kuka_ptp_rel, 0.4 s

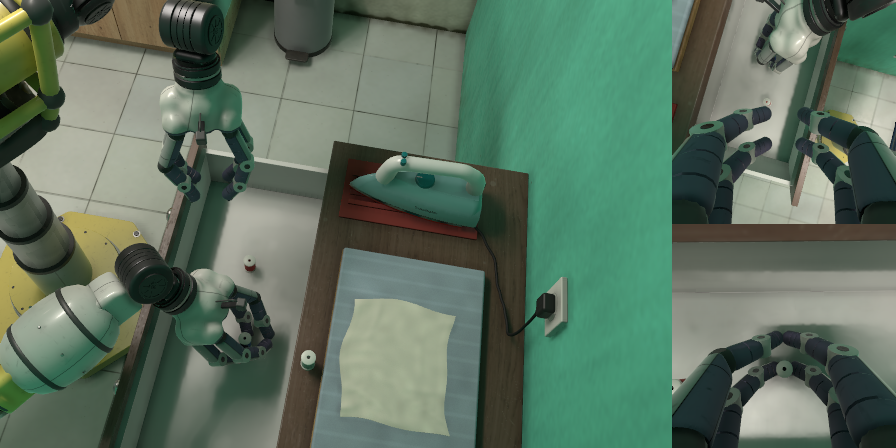R joints 74 10 -79 97 -131 78 -41, 750 155 47, 46 32 -83, 57 -82 0, 0, tips 29 -13 234, 29 10 234, -29 20 234, -29 -19 234. L joints -25 126 46 135 -66 59 -64, 507 278 269, 27 -23 -94, -65 -76 0, 42, tips 29 34 235, 29 -33 235, -29 -34 235, -29 34 234. Torso joints 538. Camera 1112 -114 1463, -27 37 -89, 72 69 7

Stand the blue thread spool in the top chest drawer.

R: PTP_REL {A1 -0.03, A2 0.04, A3 -0.02, A4 0.02, A5 -0.02, A6 -0.05, A7 0.00}
R: GRIP(18.8)
R: SET_thumb({thumb_x 0.0, thumb_y -14.3, thumb_z 0.9})
R: SET_index({index_x 0.0, index_y 18.2, index_z 1.3})
R: SET_middle({middle_x 0.0, middle_y 12.1, middle_z 1.4})
R: SET_ring({ring_x 0.0, ring_y -13.0, ring_z 1.4})
L: GRIP(41.6)
